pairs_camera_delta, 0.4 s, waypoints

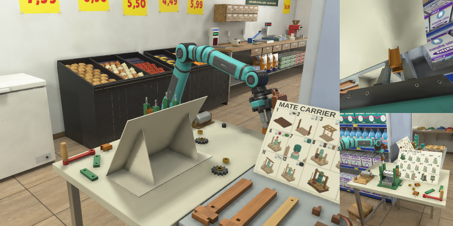R 464 55 1385, 22 97 -6, 85 -16 50, 29. Base. Camera 1401, 0 -95 -31

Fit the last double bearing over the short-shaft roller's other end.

position x=-92 y=-116 z=-14 rotation rx=+1.4 ry=-2.8 rz=+0.7 grip=-10 | base forward=+0 left=+0 turn_left=+0.0
